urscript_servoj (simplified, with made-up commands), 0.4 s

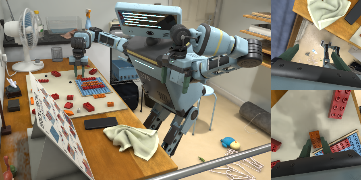R joints 148 77 -111 125 -81 92 -8, 394 -367 28, 0 0 -100, -82 58 0, 33. L joints 37 121 22 116 131 -100 34, 333 384 227, 0 0 -100, 0 -100 0, 110. Torso joints 379. Base. Camera 1057 1035 645, -57 -71 -42, -79 61 5
right: servoj([2.5784, 1.3480, -1.9351, 2.1842, -1.4120, 1.6136, -0.1344])
right: rq_move(180)
left: servoj([0.6449, 2.1113, 0.3786, 2.0239, 2.2937, -1.7454, 0.5883])
left: rq_move(0)
set_torso([0.379])
set_base([0.000, 0.000, 0.0000])

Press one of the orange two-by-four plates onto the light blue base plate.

right: rq_move(255)
